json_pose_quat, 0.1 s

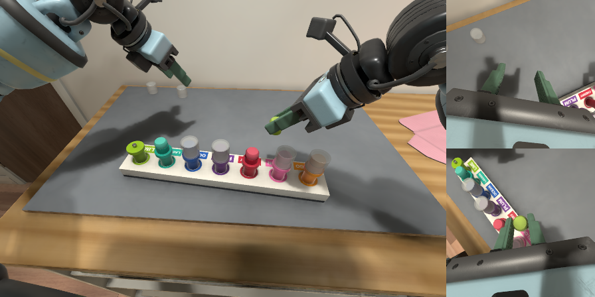R 512 -38 149, 26 56 -78, 90 -44 -2, 25. L 636 203 165, 49 -29 -82, -52 -85 -1, 54. Base. Head 10 46. Camera 219 14 369, 68 12 -72, 17 -98 0
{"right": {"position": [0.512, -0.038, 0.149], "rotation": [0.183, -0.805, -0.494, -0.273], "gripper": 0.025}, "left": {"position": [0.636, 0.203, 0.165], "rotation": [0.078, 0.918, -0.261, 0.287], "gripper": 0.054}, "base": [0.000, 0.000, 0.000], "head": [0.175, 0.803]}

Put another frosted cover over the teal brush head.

{"right": {"position": [0.500, 0.014, 0.152], "rotation": [0.193, -0.787, -0.522, -0.267], "gripper": 0.000}, "left": {"position": [0.673, 0.218, 0.151], "rotation": [0.068, 0.924, -0.229, 0.299]}, "head": [0.175, 0.801]}
